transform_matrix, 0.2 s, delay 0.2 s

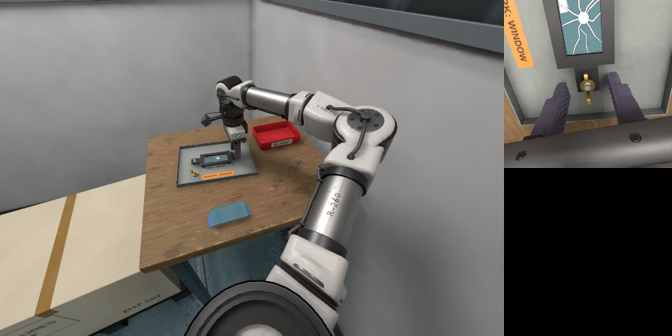R 782 103 36, 1 0 -100, 91 40 0, 44. Base. Head 4 45. Camera 251 6 487, 70 5 -71, 7 -100 0
matrix: -0.404 0.915 0.005 0.782 0.915 0.404 -0.003 0.103 -0.005 0.003 -1.000 0.036; gripper: 0.044
base: 0.000 0.000 0.000
head: 0.070 0.786

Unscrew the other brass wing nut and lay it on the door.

matrix: -0.404 0.915 0.005 0.782 0.915 0.404 -0.003 0.104 -0.005 0.004 -1.000 0.031; gripper: 0.004
